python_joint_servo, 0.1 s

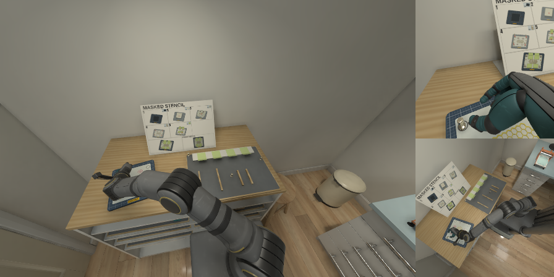R joints -51 53 11 72 89 -42 -8, 490 506 74, 39 66 -64, 86 -51 0, 15, tips 13 20 104, 13 59 105, 6 36 62. Torso joints 581. Base. Camera 22 146 660, 73 -13 -68, -17 -99 0
arm.servo_j([-0.898, 0.927, 0.197, 1.262, 1.545, -0.727, -0.138])
arm.gripper.move(0.015)
arm.move_thumb(0.013, 0.020, 0.104)
arm.move_index(0.013, 0.059, 0.105)
arm.move_middle(0.006, 0.036, 0.062)
torso.move(0.581)
base.move(0.000, 0.000, 0.000)

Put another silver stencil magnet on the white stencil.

arm.servo_j([-0.915, 0.815, 0.202, 1.393, 1.644, -0.926, -0.055])
arm.gripper.move(0.016)
arm.move_thumb(0.013, 0.019, 0.105)
arm.move_index(0.013, 0.060, 0.105)
